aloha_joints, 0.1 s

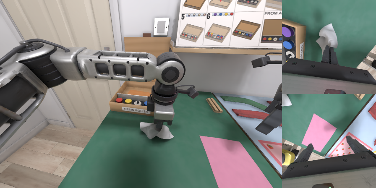R joints 118 78 -90 117 109 -111 5, 330 -341 167, 0 0 -100, 61 -79 0, 110. L joints 105 8 -91 101 100 -88 -1, 358 -48 90, 7 -1 -100, -100 6 -7, 2. Torso joints 273. Base. Head 3 33. Camera 129 5 366, 84 4 -55, 5 -100 0
[1.828, 0.133, -1.589, 1.759, 1.751, -1.535, -0.013, 0.02, 2.062, 1.358, -1.572, 2.047, 1.901, -1.941, 0.094, 1.00, 0.273, 0.000, 0.000, 0.000, 0.051, 0.577]

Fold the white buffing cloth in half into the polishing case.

[1.839, 0.162, -1.603, 1.849, 1.740, -1.503, 0.037, 0.02, 2.061, 1.358, -1.572, 2.048, 1.900, -1.941, 0.095, 1.00, 0.273, 0.000, 0.000, 0.000, 0.052, 0.577]
